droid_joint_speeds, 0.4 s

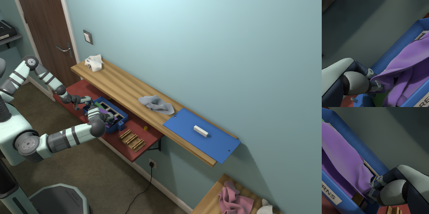R joints 101 30 62 104 41 32 -28, 559 -87 873, 9 13 -99, 99 9 10, 0, tips 13 40 103, 18 44 106, 4 31 101, -11 38 102. L joints 119 16 30 111 20 40 -8, 562 105 885, 25 -14 -96, -97 2 -26, 0, tips 11 -39 105, 19 -43 106, 4 -42 106, -10 -38 102. Torso joints 721. Base. Camera -49 -1132 2116, 53 50 -69, 69 -72 1

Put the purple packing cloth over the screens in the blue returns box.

[0.00, -0.03, 0.00, 0.01, 0.03, 0.03, 0.03, 1.00, -0.008, -0.039, 0.031, 0.003, 0.025, 0.018, -0.001, 0.011, 0.008, 0.000, 0.000, 0.000, 0.01, -0.01, 0.01, 0.00, 0.04, -0.02, 0.02, 1.00, 0.000, 0.000, 0.000, 0.000, 0.000, 0.000, 0.000, 0.000, 0.000, 0.000, 0.000, 0.000, 0.000, 0.000, 0.000, 0.000]
